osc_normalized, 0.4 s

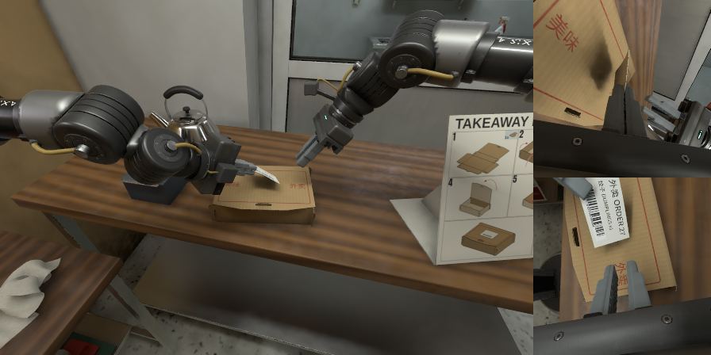R 578 -21 142, -4 54 -84, 100 8 0, 13. L 535 97 133, 64 -56 -53, 38 -38 84, 0. Base. Head 7 39. Camera 135 10 442, 77 9 -63, 12 -99 0

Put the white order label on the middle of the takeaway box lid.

[0.000, 0.000, 0.000, 0.000, 0.000, 0.000, 0.76, -0.002, -0.019, -0.012, 0.003, 0.004, 0.002, 0.99, 0.000, 0.000, 0.000, 0.000, 0.000]
